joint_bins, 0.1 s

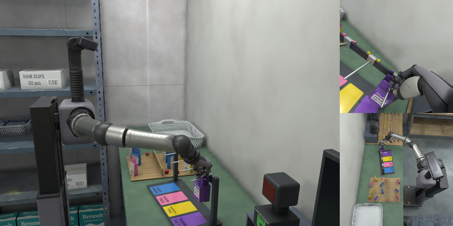R joints 113 70 58 50 -43 -61 -35, 540 -488 204, 1 26 -97, 99 12 4, 0, tips 12 33 104, 20 43 105, 5 44 105, -9 35 49. Torso joints 823. Base. Camera 205 -1436 721, 21 94 -26, 98 -21 1

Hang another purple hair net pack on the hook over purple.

128 128 128 128 128 128 128 0 128 128 128 128 128 128 128 128 128 128 128 128 128 128 128 128
